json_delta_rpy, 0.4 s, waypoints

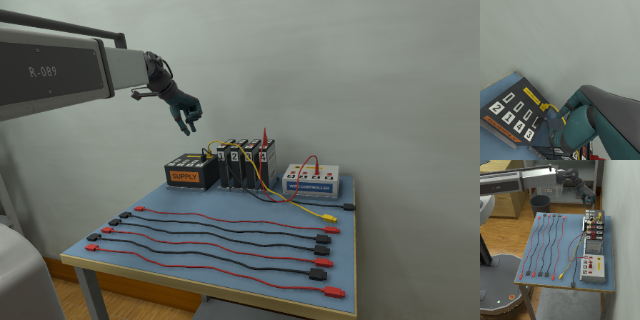R 790 142 205, -1 -25 -97, 100 -4 0, 7, tips 15 29 122, 15 66 123, 6 36 87, -8 32 79, -18 32 70. Base. Camera 1 -329 386, 88 35 -31, 34 -94 -9

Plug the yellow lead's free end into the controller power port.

{"arm": {"position": {"x": -114.2, "y": -42.0, "z": 25.2}, "rotation": {"roll": -5.3, "pitch": 1.5, "yaw": -2.6}, "thumb": {"thumb_x": -0.1, "thumb_y": 0.1, "thumb_z": 0.0}, "index": {"index_x": -0.1, "index_y": 0.1, "index_z": 0.1}, "middle": {"middle_x": -0.1, "middle_y": 0.5, "middle_z": -0.1}, "ring": {"ring_x": -0.8, "ring_y": -0.5, "ring_z": -1.1}, "little": {"little_x": 0.2, "little_y": 0.2, "little_z": -0.1}}, "base": {"forward": 0.2, "left": 0.0, "turn_left": 0.0}}
